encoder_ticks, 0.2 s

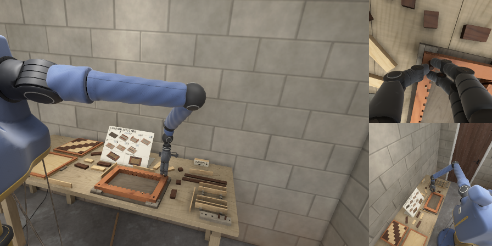R joints 52 91 -87 103 -57 -6 -68, 421 -731 81, -4 3 -100, -98 21 5, 0, tips 0 -12 176, 15 9 178, -15 2 175. Torso joints 919. Base. Camera -637 -641 790, 94 -18 -29, -16 -98 9
2635,3085,1056,3225,1398,1985,1277,0,0,-12,176,15,9,178,-15,2,175,919,0,0,2048

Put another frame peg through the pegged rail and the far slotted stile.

2631,3081,1054,3220,1404,1985,1275,0,0,-5,173,15,-3,173,-15,-1,174,919,0,0,2048
